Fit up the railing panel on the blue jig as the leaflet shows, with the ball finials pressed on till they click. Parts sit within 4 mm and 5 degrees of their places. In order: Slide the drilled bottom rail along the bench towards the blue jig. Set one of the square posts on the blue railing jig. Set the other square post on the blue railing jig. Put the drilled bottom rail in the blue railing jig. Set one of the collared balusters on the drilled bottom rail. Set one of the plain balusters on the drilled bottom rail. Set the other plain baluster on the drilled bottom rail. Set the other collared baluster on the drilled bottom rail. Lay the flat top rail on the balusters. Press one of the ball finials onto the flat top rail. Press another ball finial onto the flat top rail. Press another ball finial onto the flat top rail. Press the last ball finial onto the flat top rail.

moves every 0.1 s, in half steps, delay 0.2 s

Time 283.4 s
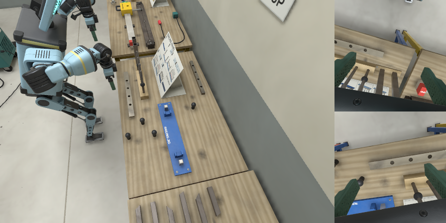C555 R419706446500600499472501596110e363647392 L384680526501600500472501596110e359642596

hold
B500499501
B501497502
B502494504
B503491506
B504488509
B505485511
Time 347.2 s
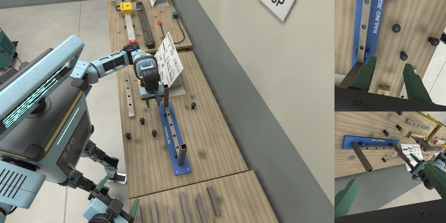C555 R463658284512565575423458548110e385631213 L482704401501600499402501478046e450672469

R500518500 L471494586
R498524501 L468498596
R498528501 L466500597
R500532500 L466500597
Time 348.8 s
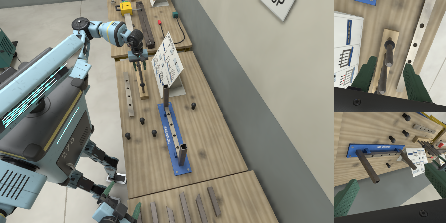C555 R462679285513565575423458549110e385637210 L458705474501600499402501479046e383650492

L500500500
L500504500
L498520501
L500540503
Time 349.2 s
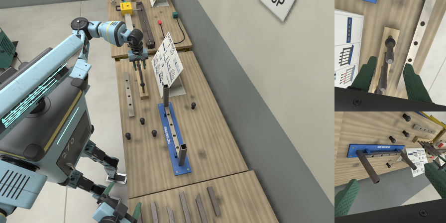C555 R462679285513565575423458549110e385637210 L457706474501600500402501479046e383650492

L500554503e506510501
L500558503
L500552500
L500538500500498500500
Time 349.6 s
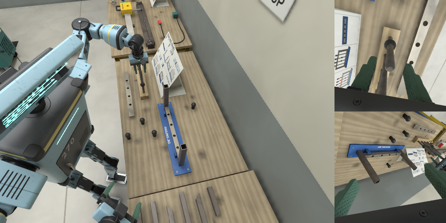C555 R463679285513565575423458549110e386638210 L457718475501600500402501479046e383651492

L500520500
L500506500
hold
hold
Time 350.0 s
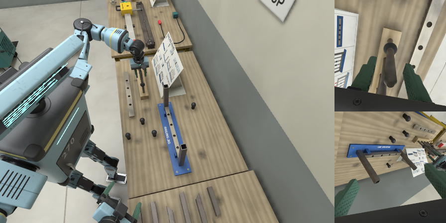C555 R462679285513565575423458549110e385638210 L457722475501600500402500478046e384651492

L500500500500500500460
L500500500500500500460
L500500500500500500460
hold
hold
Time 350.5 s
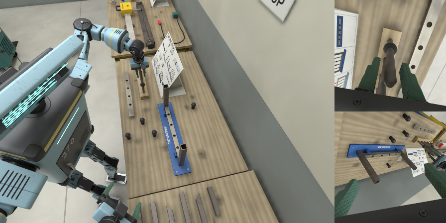C555 R462679285513565575423458549110e385638210 L457722475501600500402501478016e384651492

hold
L500488500
L500466500
L504452492
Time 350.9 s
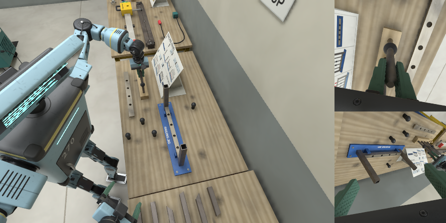C555 R463679285513565575423458549110e385638210 L457721475500600500402500478016e384651492

L510452480
L523454457500502497500
L536458429498502494500
L544464413499500493500
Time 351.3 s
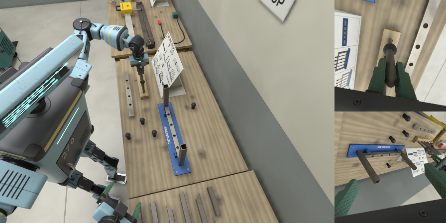C555 R462679285513565575423458549110e385637210 L460711470501600500402501478016e386651493

L548468405502500493500
L548470402502500493500
L550474401501500492500
L550478401500500490500
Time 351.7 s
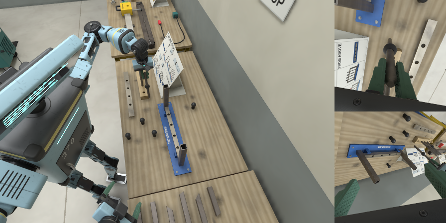C555 R463679285513565575423458549110e385637210 L471704447507600502403507478016e404657492

L548484399500500490500
L547488398501500492500e611536454
L547492398501500492500e608530444
L547494398501500492500e602526436
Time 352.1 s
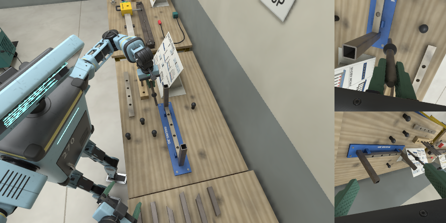C555 R462679285513565575423458549110e385637210 L481702428512599503403513478016e428666485

L544500397499500493500e595524429
L543500396499502493500e588516424
L542504397501502494500e578500422
L540504398501500494500e570484420
